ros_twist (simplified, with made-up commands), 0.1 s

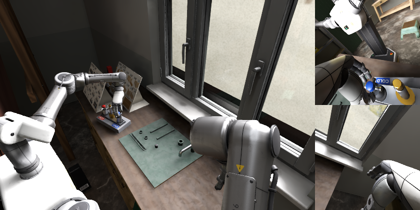R 455 -481 1224, 0 1 -100, 88 -48 0, 104, tips 9 -10 133, 25 112 135, 7 113 135, -11 113 131. L 604 405 914, 0 1 -100, 73 69 0, 37, tips 14 -24 134, 26 -78 135, 7 -77 135, -11 -46 66. Base. Camera 101 -566 1690, 55 61 -57, 71 -70 -5

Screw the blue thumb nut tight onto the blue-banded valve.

right_twist: {linear: {x: 0.000, y: 0.000, z: 0.000}, angular: {x: 0.00, y: 0.00, z: 0.00}}
right_gripper: {position: 0.104}
right_thumb: {thumb_x: 0.000, thumb_y: 0.000, thumb_z: 0.000}
right_index: {index_x: 0.000, index_y: 0.000, index_z: 0.000}
right_middle: {middle_x: 0.000, middle_y: 0.000, middle_z: 0.000}
right_ring: {ring_x: 0.000, ring_y: 0.000, ring_z: 0.000}
left_twist: {linear: {x: 0.003, y: 0.000, z: 0.003}, angular: {x: 0.01, y: -0.03, z: 1.96}}
left_gripper: {position: 0.035}
left_thumb: {thumb_x: 0.000, thumb_y: 0.000, thumb_z: 0.000}
left_index: {index_x: 0.000, index_y: 0.000, index_z: 0.000}
left_middle: {middle_x: 0.000, middle_y: 0.000, middle_z: 0.000}
left_ring: {ring_x: 0.000, ring_y: 0.008, ring_z: 0.009}
cmd_vel: {linear: {x: 0.000, y: 0.000}, angular: {z: 0.00}}
